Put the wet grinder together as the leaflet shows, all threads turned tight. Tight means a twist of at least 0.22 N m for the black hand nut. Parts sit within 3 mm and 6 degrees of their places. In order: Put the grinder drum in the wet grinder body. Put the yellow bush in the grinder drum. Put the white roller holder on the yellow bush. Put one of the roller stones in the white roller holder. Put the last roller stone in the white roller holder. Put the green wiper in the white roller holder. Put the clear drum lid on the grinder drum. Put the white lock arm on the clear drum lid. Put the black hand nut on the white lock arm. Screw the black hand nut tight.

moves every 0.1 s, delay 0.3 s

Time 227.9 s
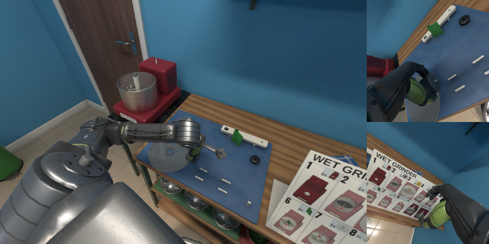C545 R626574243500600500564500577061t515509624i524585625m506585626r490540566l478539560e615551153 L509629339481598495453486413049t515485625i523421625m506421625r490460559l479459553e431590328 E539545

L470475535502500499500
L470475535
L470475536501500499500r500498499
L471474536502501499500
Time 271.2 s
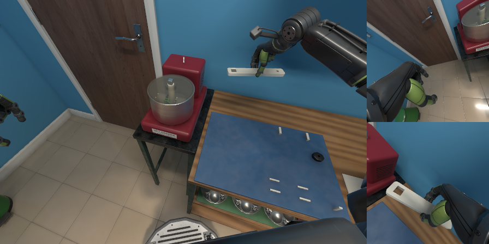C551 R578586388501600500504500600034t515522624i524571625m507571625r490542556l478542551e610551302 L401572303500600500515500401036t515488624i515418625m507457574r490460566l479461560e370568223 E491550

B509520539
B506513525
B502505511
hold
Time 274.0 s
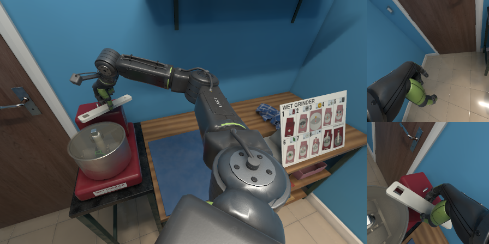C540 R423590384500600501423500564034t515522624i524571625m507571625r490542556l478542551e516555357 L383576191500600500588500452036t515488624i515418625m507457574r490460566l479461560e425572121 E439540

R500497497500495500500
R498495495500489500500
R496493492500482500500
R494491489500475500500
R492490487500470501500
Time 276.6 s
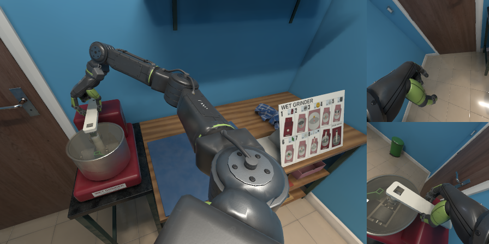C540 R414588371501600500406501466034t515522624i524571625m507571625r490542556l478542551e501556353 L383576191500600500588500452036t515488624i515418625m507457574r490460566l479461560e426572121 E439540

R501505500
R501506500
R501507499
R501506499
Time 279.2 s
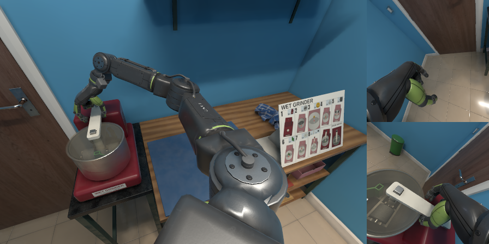C540 R415594372501600501406502467051t515514624i524580625m507580625r490540564l478540557e503559354 L383576191500600500588500452036t515488624i515418625m507457574r490460566l479461560e426572121 E439540

R547496508499521500500r500500501
R552505509499522501500
R553510508499523501500l500499501
R552514508499523500500
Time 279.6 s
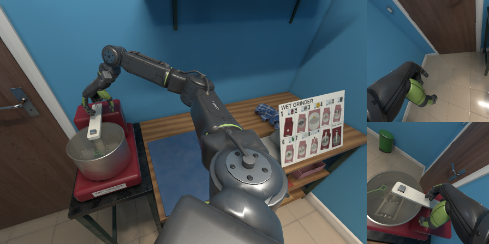C540 R429589374502600501401502489055t515512624i524581625m507582625r490540566l479540559e520558357 L383576191500600500588500452036t515488624i515418625m507457574r490460566l479461560e426572121 E439540

R550516508500523500500
R550517508500523500500
R551517508499523500500
R551516508499523500500
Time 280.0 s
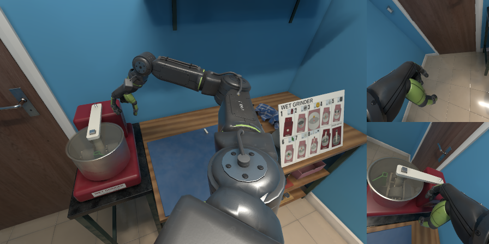C540 R451595378500600501403500525055t515512624i524581625m507582625r490540566l478539560e546557355 L383576191500600500588500452036t515488624i515418625m507457574r490460566l479461560e425572121 E439540

R551516508500523500500
R550517508500523500500e535489479
R550517508499523500500e531491478
R550517508499523500500e528492478
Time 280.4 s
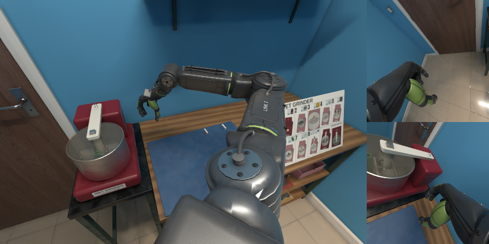C540 R473602382500600501418500557055t515512624i524581625m507582625r490540566l478539560e566552346 L382576191500600500588500452036t515488624i515418625m507457574r490460566l479461560e425572121 E439540

R551518508500523499500e523490479
R550517508500523499500e520490480
R550517508500523500500e517492481
R550516509500523500500e517494481
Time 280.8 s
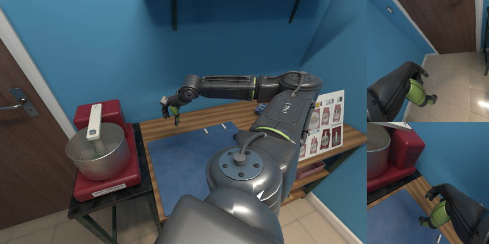C540 R496610386500600500442500582055t515512624i524581625m507582625r490540566l478539560e579548337 L382576191500600500588500452036t515488624i515418625m507457574r490460566l479461560e425572121 E439540

R550517509500523499500
R550517509500523499500
R550517508500523500500
R549517508500523500500
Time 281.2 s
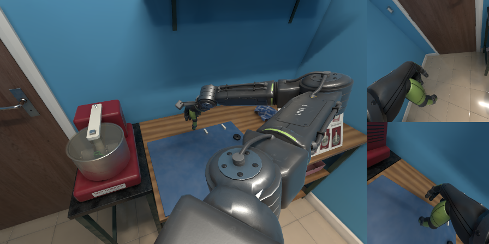C540 R518618390500600501474499597055t515512624i524581625m507582625r490540566l478539560e586545329 L382576191500600500588500452036t515488624i515418625m507457574r490460566l479461560e425572121 E439540

R549517509500523499500e507503491
R550517509500523499500e506506493
R549517509500523499500
R549516509500523499500
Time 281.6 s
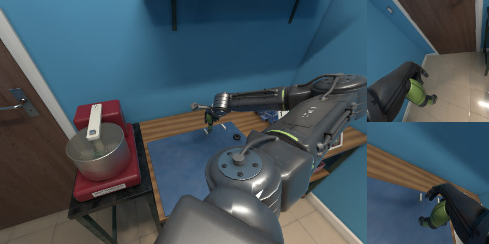C540 R540626394500600501509499600055t515512624i524581625m507582625r490540566l478539560e590545324 L382576191500600500588500452036t515488624i515418625m507457574r490460566l479461560e425572121 E439540

R549516508500522499500
R547515508501522499500
R543514508501520499500
R532511506500515500500
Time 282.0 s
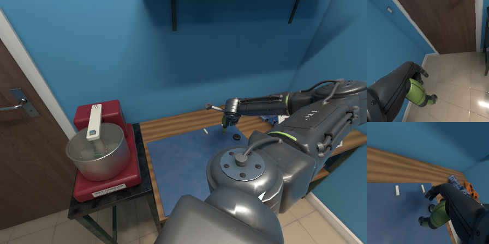C540 R563634398501600501543499590055t515512624i524581625m507582625r490540566l478539560e591547322 L382577191500600500588500452036t515488624i515418625m507457574r490460566l479461560e425573121 E439540

R520506503500510500500
R509502502
R502500500500501499500
hold
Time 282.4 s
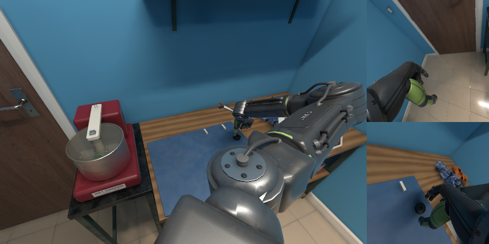C540 R577639401501600501563499578055t515512624i524581625m507582625r490540566l478539560e589549324 L382576191500600500588500452036t515488624i515418625m507457574r490460566l479461560e425572121 E439540

hold
hold
hold
R498499500
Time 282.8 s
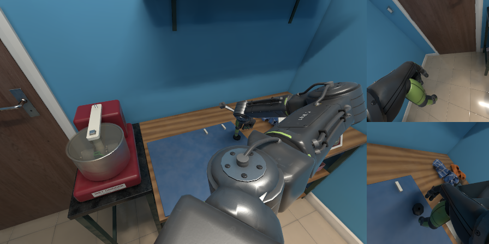C540 R578639401502600501564498577055t515512624i524581625m507582625r490540566l478539560e589549324 L382576191500600500588500452036t515488624i515418625m507457574r490460566l479461560e425572121 E439540

hold
R498499500
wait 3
R499501500
R500504500500501500500e499505502
R500509501e499507502
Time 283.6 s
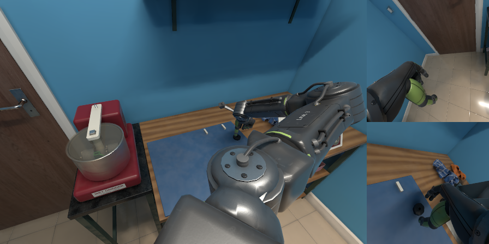C540 R578639401502600501564498577055t515512624i524581625m507582625r490540566l478539560e589549325 L382576191500600500588500452036t515488624i515418625m507457574r490460566l479461560e425572121 E439540

R500513501
R500514501500501500500
R500513500
R499511500
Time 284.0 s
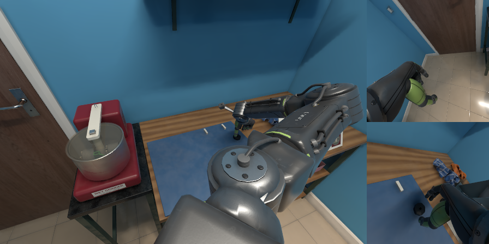C540 R578642401501600501564498576055t515512624i524581625m507582625r490540566l478539560e588551326 L382576191500600500588500452036t515488624i515418625m507457574r490460566l479461560e425572121 E439540

R499510500t500506500i500494500m500494500
R499507500t500512500i500488500m500488500
R499504500t500512500i500488500m500488500
Rt500511500i500488500m500488500
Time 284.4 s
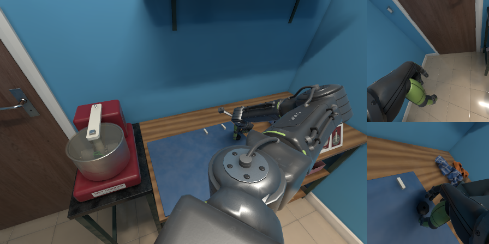C540 R578648401501600501565499576055t515512624i524581625m507582625r490540566l478539560e586553329 L382576191500600500588500452036t515488624i515418625m507457574r490460566l479461560e425572121 E439540

R500500499t500505500i500494500m500498500
Rt500503499i499499499m500498499
Rt501510498i499497499m499496498r500501498l501501498
Rt502517496i499494498m499492497r500500497
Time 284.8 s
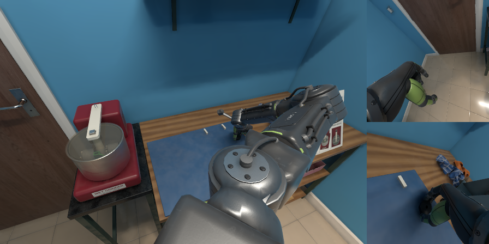C540 R578650402501600501565499576033t515521625i524569626m507570626r490540566l478539560e586553330 L382576191500600500588500452036t515488624i515418625m507457574r490460566l479461560e425572121 E439540

Ri499492498l501501497
R499498500t501518496i499490498m500490497r500500497
R499493500r500500497l500500498
R496487499501499500500r500500497l500500498
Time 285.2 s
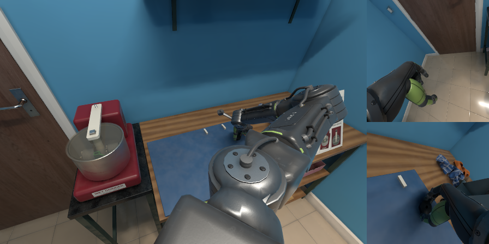C540 R578651401501600501565499576032t515522624i524569625m506570625r490540564l479540558e586553330 L382576191500600500588500452036t515488624i515418625m507457574r490460566l479461560e425572121 E439540

R487481499501496501500r500500497l500500498
R476476498500492501500
R464475497499488500500r500501497l500501498
R455477497500484500500
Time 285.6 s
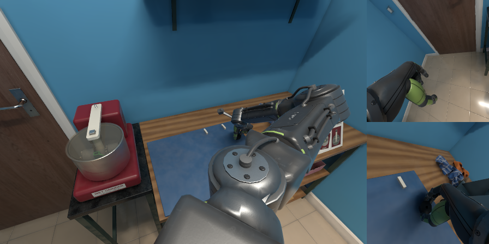C540 R577647401501600502564498577032t515522624i524568626m506569625r490540561l479540555e587552327 L382576191500600500588500452036t515488624i515418625m507457574r490460566l479461560e425572121 E439540

R451479497500483500500
R451480497500483500500r500501498l500501498e497500504
R450480497500483500500e496501505
R450479498500483501500e494500507
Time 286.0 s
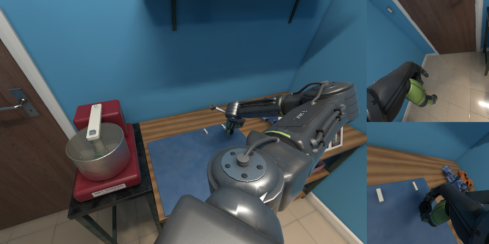C540 R561637400500600502547498588032t515522624i524568626m506569625r490541558l478541553e588549327 L382576191500600500588500452036t515488624i515418625m507457574r490460566l479461560e425572121 E439540

R450479497499482501500r499501499e492501509
R451479497500482500500e492502510
R451479497500483500500
R451479498500483501500
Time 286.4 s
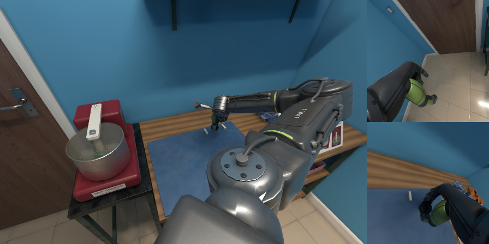C540 R539627399500600501523499597032t515522624i524568626m506569625r490542556l478542551e585548329 L382576191500600500588500452036t515488624i515418625m507457574r490460566l479461560e425572121 E439540

R451480497500483500500
R451479497500483500500
R451479497500483500500
R452479497500483501500
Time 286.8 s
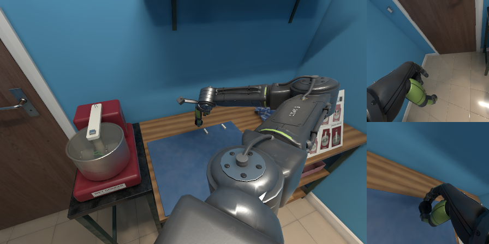C540 R517619398500600501496499600032t515522624i524568626m506569625r490542556l478542551e580550335 L382576191500600500588500452036t515488624i515418625m507457574r490460566l479461560e425572121 E439540

R451478497500483501500
R451478497500483500500
R451479497500483500500
R452479497500483501500
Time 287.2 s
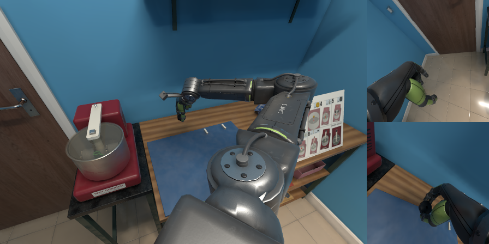C540 R496610397500600500471500596032t515522624i524568626m506569625r490542556l478542551e571552343 L382576191500600500588500452036t515488624i515418625m507457574r490460566l479461560e425572121 E439540

R452478497501483501500
R452478497501483500500
R452479497500483500500
R452479497500483500500e460499513
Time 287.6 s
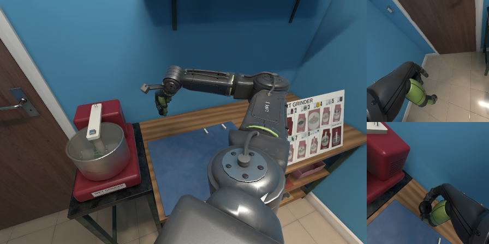C540 R474602395500600500447500585032t515522624i524568626m506569625r490542556l478542551e558555350 L382576191500600500588500452036t515488624i515418625m507457574r490460566l479461560e425572121 E439540

R452479497501483500500e458497511
R451480497501483501500e456497509
R451482496500482500500e453498506
R451482496501482500500e450495502
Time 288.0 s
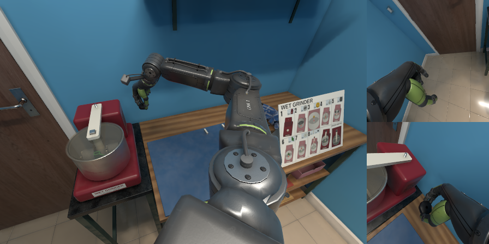C540 R453593394500600499427501568032t515522624i524568626m506569625r490542556l478542551e540556356 L382577191500600500588500452036t515488624i515418625m507457574r490460566l479461560e426573121 E439540

R451483496501483501500e448493498
R452485497501483501500
R454488497501483500500
R457489497501485500500
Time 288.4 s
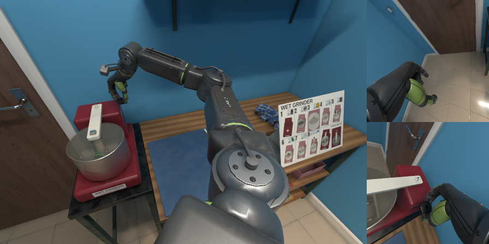C540 R431586393501600499411501545032t515522624i524568626m506569625r490542556l478542551e518554357 L383577191500600500588500452036t515488624i515418625m507457574r490460566l479461560e426573121 E439540

R468492498501489500500
R480495499501493500500
R492496500501496501500
hold
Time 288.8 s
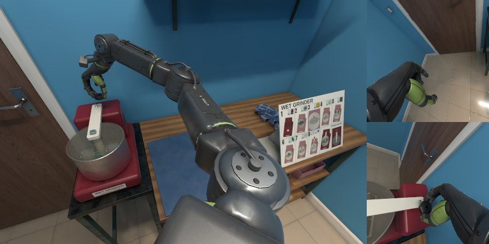C540 R411581391501600499403501523032t515522624i524568626m506569625r490542556l478542551e495550351 L383576191500600500588500452036t515488624i515418625m507457574r490460566l479461560e426572121 E439540

hold
R502500501
hold
hold
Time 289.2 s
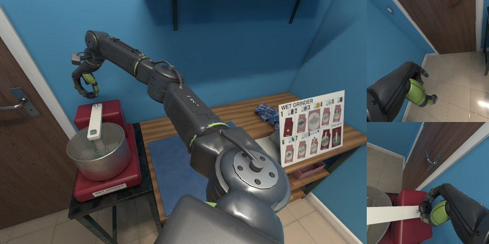C540 R407581391501600500402501517032t515522624i524568626m506569625r490542556l478542551e491549349 L383576191500600500588500452036t515488624i515418625m507457574r490460566l479461560e426572121 E439540

hold
hold
R503499499
R504499499
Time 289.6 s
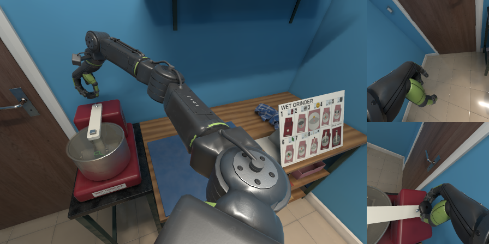C540 R407581391501600500402501517032t515522624i524568626m506569625r490542556l478542551e491549349 L383576191500600500588500452036t515488624i515418625m507457574r490460566l479461560e426572121 E439540

hold
Rt500518496m500492498r500501500
hold
hold
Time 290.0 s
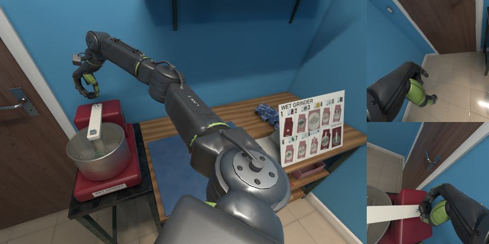C540 R408581391501600500402501518032t515522624i524568626m506569625r490542556l478542551e492549349 L383576191500600500588500452036t515488624i515418625m507457574r490460566l479461560e426572121 E439540

R501501499
R501503499499500500500
R501506499
R500509499
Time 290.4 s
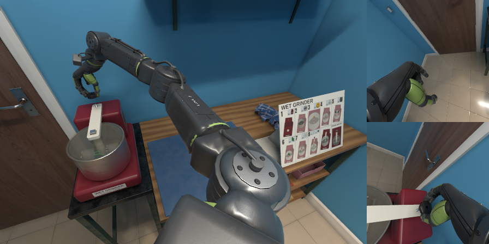C540 R407581391501600500402501518032t514522624i524568626m507570626r490543556l478542551e492549349 L383576191500600500588500452036t515488624i515418625m507457574r490460566l479461560e426572121 E439540

R501510499
R501510499t503518496m500491497
R501509499499500500500
R501507499
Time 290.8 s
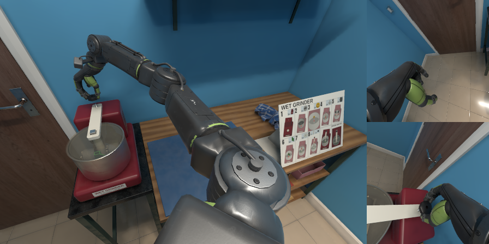C540 R407585391501600499402501518032t514522624i524568626m507570626r490543556l478542551e492552350 L383576191500600500588500452036t515488624i515418625m507457574r490460566l479461560e426572121 E439540

R501507499
R501507500
R501506499500502500500
R501504499500505500500
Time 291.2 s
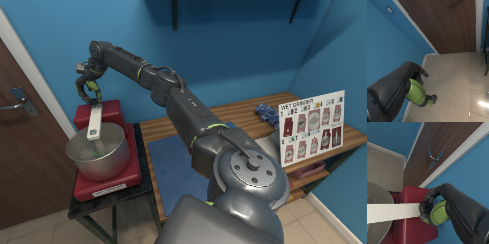C540 R407589391501600498402501518032t515522624i524568626m507570626r490543556l478542551e492554350 L383576191500600500588500452036t515488624i515418625m507457574r490460566l479461560e426572121 E439540

R502503499500509500500
R501501499500513500500
R501501499500515499500e506498503
R501501499500516500500
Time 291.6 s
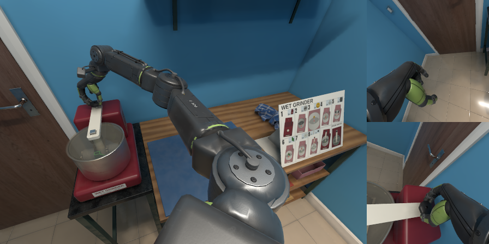C540 R407591391501600498403501523032t514522624i524568626m507570625r490543556l478542551e494555351 L383576191500600500588500452036t515488624i515418625m507457574r490460566l479461560e426572120 E439540

R501501499500516500500t505518496
R502501499499515500500
R502501499499512499500
R501501499500508499500
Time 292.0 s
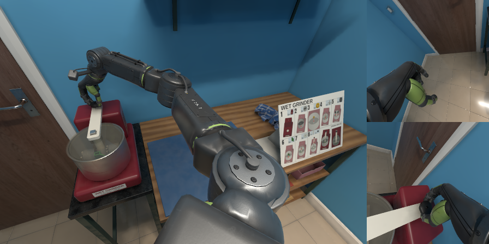C540 R407592391500600498410501544032t513522624i524568626m507570625r490543556l478542551e497555352 L383577191500600500588500452036t515488624i515418625m507457574r490460566l479461560e426573121 E439540

hold
hold
R501499500500500500500
hold
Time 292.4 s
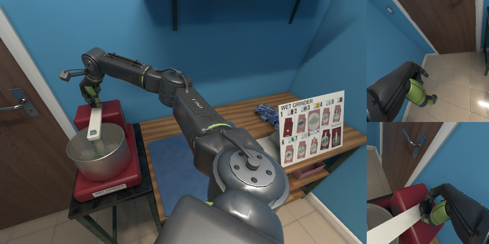C540 R407592391500600498418501558032t515522624i524568626m507570625r490543556l478542551e497554352 L383577191500600500588500452036t515488624i515418625m507457574r490460566l479461560e426573121 E439540

hold
hold
Rt503515497i498492498m499492498
Rt501506499i499497499m500497499
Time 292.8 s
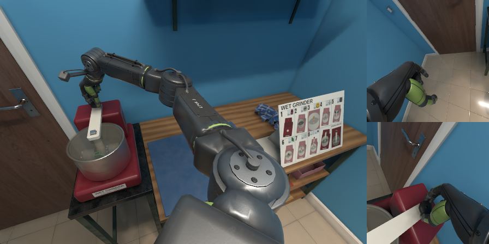C540 R407592391500600499418501558032t515522624i524568626m507570625r490543556l478542551e497554352 L383577191500600500588500452036t515488624i515418625m507457574r490460566l479461560e426572121 E439540

Rt500499500i500501500m500501500
Rt500497500i500503500m500503500
Rt500496500i500505500m500505500
Rt500493500i500510500m500508500r500498503l501498502
Rt500495500i500507500m500506500r500497504l500499503
Rt500498500r500498506l501498506
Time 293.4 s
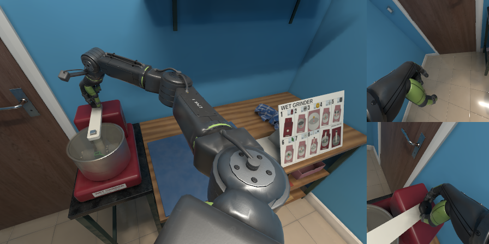C540 R407592391500600498418501558036t515520625i524570626m507572626r490543556l478542551e497554352 L383577191500600500588500452036t515488624i515418625m507457574r490460566l479461560e426572121 E439540

R502499500
R508500509l500500503
R516503521501500499500r500500502l500500502
R510502525m500499500r500500502l500500502
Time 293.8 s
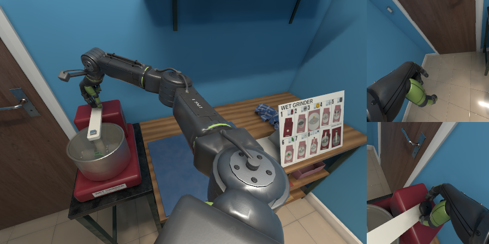C540 R407592391500600498418501558048t515515625i524578626m507578626r490540561l478540556e497554352 L383577191500600500588500452036t515488624i515418625m507457574r490460566l479461560e426572121 E439540

R495500521501500500500
R483499500r500500502
R478499478r500500502
R477498466
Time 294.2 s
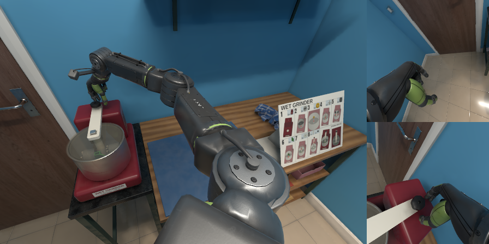C540 R410593400501600499418502558048t515515625i524578626m507578626r490540564l478539559e493554350 L383577191500600500588500452036t515488624i515418625m507457574r490460566l479461560e426572120 E439540

R476498461
R490498459t513509501e507499503
R514500464t508511500
R530500490t502503500
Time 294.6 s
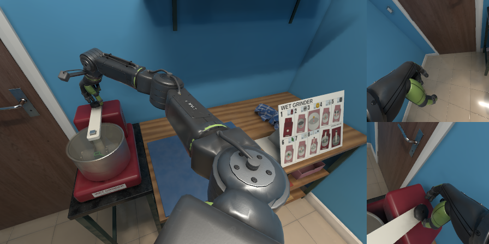C540 R402593392501600500418501558057t506505624i524578626m507578626r490540566l478539559e489555348 L383576191500600500588500452036t515488624i515418625m507457574r490460566l479461560e426572120 E439540

R534499521499500500500t499500500
R534499539
R535501546
R518501540m497488498
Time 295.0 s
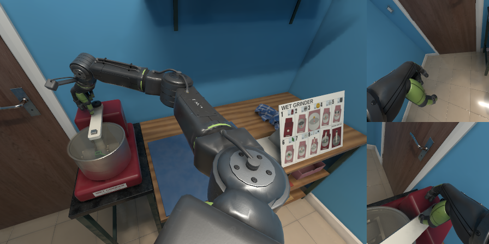C540 R407593383501600501418500558046t517517624i524578626m507578626r490540566l478539559e502555354 L383577191500600500588500452036t515488624i515418625m507457574r490460566l479461560e426572121 E439540

R488499527500501500500i498490499m499497499
R469498508i499498500
R469499484m500501500
R473498469e487496494
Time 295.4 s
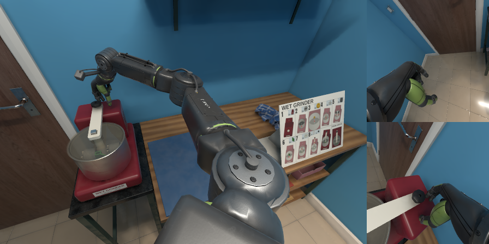C540 R414593399501600499418501557047t516516624i524579626m506577625r490540566l478539559e498555352 L383576191500600500588500452036t515488624i515418625m507457574r490460566l479461560e426572120 E439540

R476498464
R483498460t511506501
R504499462t510513500
R525500478t502504500
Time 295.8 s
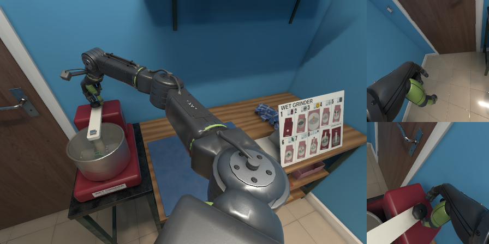C540 R403594393502600500418502558056t505507624i523578626m506577625r490540566l478539559e490554348 L383577191500600500588500452036t515488624i515418625m507457574r490460566l479461560e426573120 E439540

R533499509
R534499533t498499500
R534500544e517498505 Le500500499
R527501544m497489499
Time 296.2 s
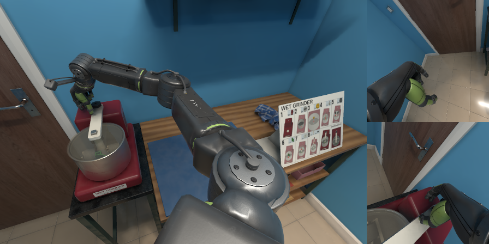C540 R406593382501600501418500558046t517517624i523578626m506577625r490540566l478539559e501556354 L383577191500600500588500452036t515488624i515418625m507457574r490460566l479461560e427573121 E439540

R501500533i498490499m499493499
R474498517m500499500
R467498494i500499500
R471498473i500501500
